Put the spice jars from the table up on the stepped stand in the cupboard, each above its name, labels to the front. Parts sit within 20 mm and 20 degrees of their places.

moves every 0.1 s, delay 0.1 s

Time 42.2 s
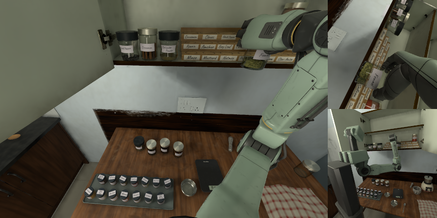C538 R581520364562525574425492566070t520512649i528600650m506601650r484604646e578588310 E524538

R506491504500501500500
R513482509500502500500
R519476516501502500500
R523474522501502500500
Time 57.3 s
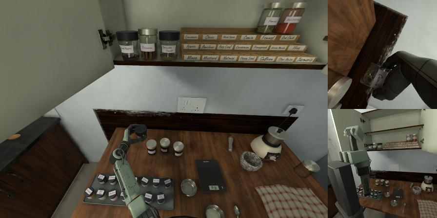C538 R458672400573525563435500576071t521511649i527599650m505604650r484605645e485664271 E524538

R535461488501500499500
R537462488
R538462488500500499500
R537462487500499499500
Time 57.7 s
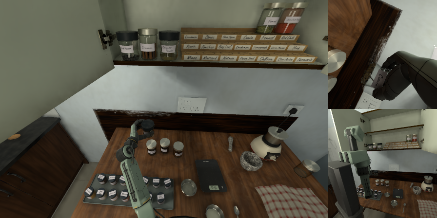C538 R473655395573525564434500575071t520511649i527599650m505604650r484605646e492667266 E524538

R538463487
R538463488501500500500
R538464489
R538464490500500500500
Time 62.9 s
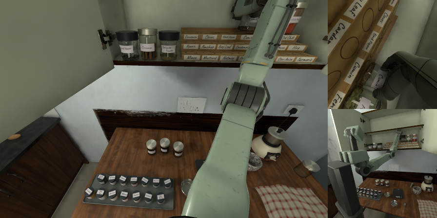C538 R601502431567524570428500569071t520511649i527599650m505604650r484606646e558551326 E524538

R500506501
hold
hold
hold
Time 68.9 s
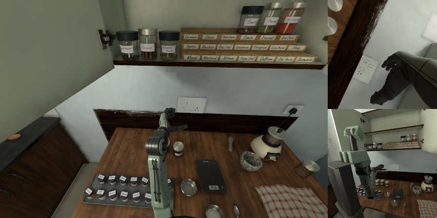C538 R519625382582522553446496584098t520497649i527614650m505615650r484615646e501668266 E524538

R467542508502504500500
R467543508502503499500
R468543508501503500500
R469543508501503500500
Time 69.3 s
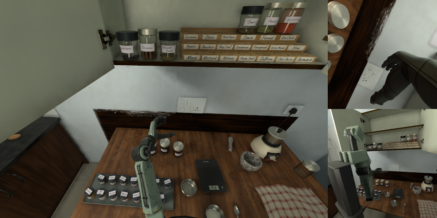C538 R504644385585520548452495587098t520497649i527614650m505615650r484615646e498669260 E524538

R469543509501503500500
R469544509501503500500
R470544510501503500500
R471544510501503500500
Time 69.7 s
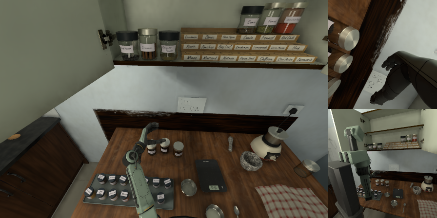C538 R491663388588518544457493590098t520497649i527614650m505615650r484615646e494668262 E524538

R473542510501503500500
R475539509501502501500
R478533508500502501500
R483527506
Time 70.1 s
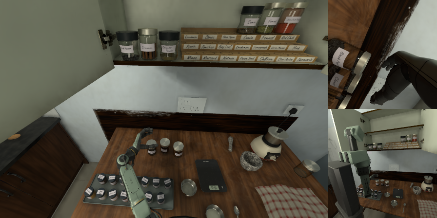C538 R478681392590517540461491592098t520497649i527614650m505615650r484615646e486665270 E524538

R490516503500501501500
hold
hold
R501500500
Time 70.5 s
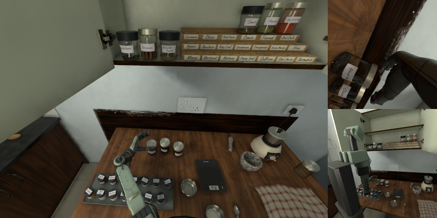C538 R474689394591517538463491593098t520497649i527614650m505615650r484615646e482663274 E524538

hold
R500506501
R500512500
R501519500
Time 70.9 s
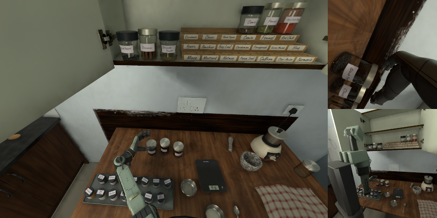C538 R474690394591517538463491593098t520497649i527614650m505615650r484615646e482663275 E524538

R501525500
R500526500500499500500
R500525500
R500521500
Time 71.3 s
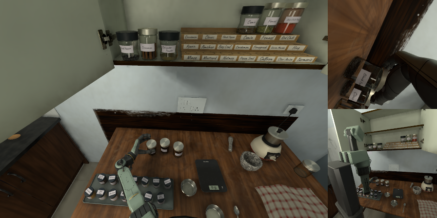C538 R474700394591517538463491592098t520497649i527614650m505615650r484615646e481662277 E524538

R500515500
R500508500
hold
hold
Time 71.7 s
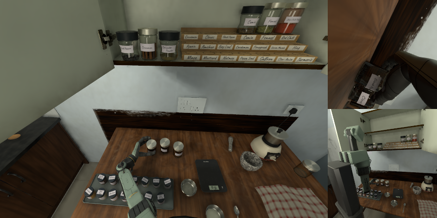C538 R474707394591517539462491592098t520497649i527614650m505615650r484615646e479660279 E524538

hold
Rt500504500i500497500m500496500r500496500
Rt500507500i500493500m500493500r500493500
Rt500510500i500490500m500490500r500490500
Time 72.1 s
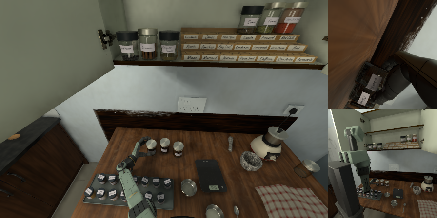C538 R474707394591517539462491592094t520500649i527612650m505613650r484613646e479660279 E524538

Rt500511500i500489500m500489500r500490500
Rt500511500i500489500m500489500r500489500
Rt500501500i500500499m500500499r500495500
Rt500513500i500497500m500499499r500498500
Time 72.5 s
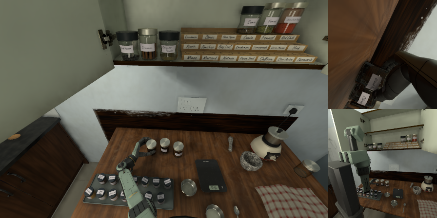C538 R474707394591517539462491592072t520509649i527600650m505601650r484603646e479660279 E524538

Rt501530497i500488499m500495499r500497499
Rt502542492i499479498m500489498r500494499
Rt503539493
Rt503542491i499474497m501484498
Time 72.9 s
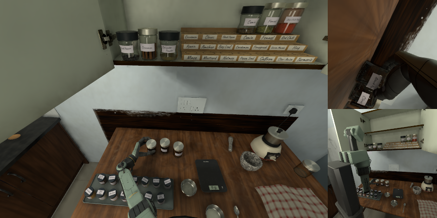C538 R474707394591517539462491592069t520513649i527600650m505602649r483605645e479660279 E524538

Rt502541491r501492500
Rt502539492i500476497m501485498
Rt501536493i500478497m501486498r501493500
Rt501533494i500480497m501488498r501494500
R500496500t500530495i500482498
R500489500t500528496i500484498m501489498r501495500
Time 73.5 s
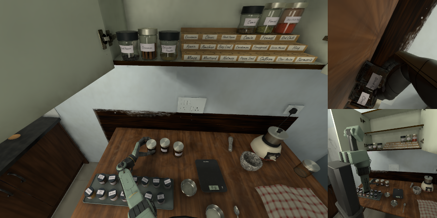C538 R474707394591517539462491592069t520512649i527600650m505601650r484604645e479660279 E524538

R500479500t499527497i500485499m500491499
R500471498t499526497i499486499r500496500
R501462495
R502456493500501500500t499530496i499484499m501490499
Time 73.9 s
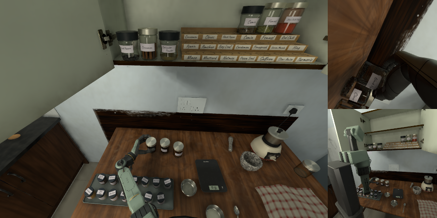C538 R474697393590518539462491592070t521511649i527599650m505601650r484603646e481662276 E524538

R505451491t499533495i500482498r500495500
R508449489
R512449488t499534494m500489498
R516448488501501499500t499533495
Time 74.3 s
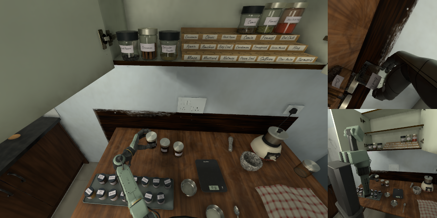C538 R477676389590518538463491592069t521511649i528599650m505601650r484604646e486665269 E524538

R519449488
R520450489
R520451489500502499500
R521450488t498532495i499483498
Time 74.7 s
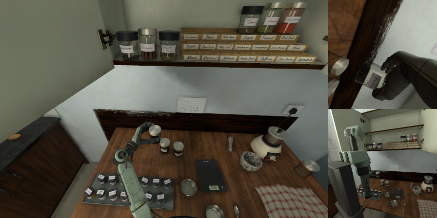C538 R485654384591518538463491593069t521511649i528599650m505600650r484603646e489667265 E524538

R522450489
R522451489
R521451488501501499500
R521451488501502499500
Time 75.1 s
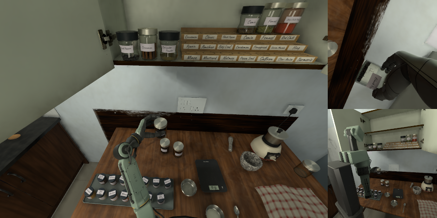C538 R495632379591518537464492593069t521511649i527599650m505600650r483603646e490667267 E524538

R521451489
R522451489
R521451488500501500500
R521451488
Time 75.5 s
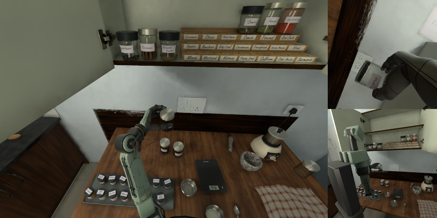C538 R504611374592517536465491593069t521511649i527599650m505600650r483603646e488664274 E524538

R521451489
R521451489
R521451489501502500500
R521451488t497531495r501495500
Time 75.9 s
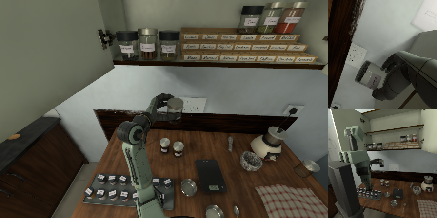C538 R513590369592517535466491594069t521511649i527599650m505600650r483603646e485658288 E524538

R521450488
R521451489
R521451490500501500500
R521450491
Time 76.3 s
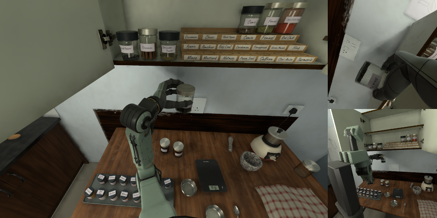C538 R523568364592517534467491594069t519511649i527599650m505600650r484604646e483644307 E524538

R521449493500501500500
R521449495500502500500
R521450499
R521450503
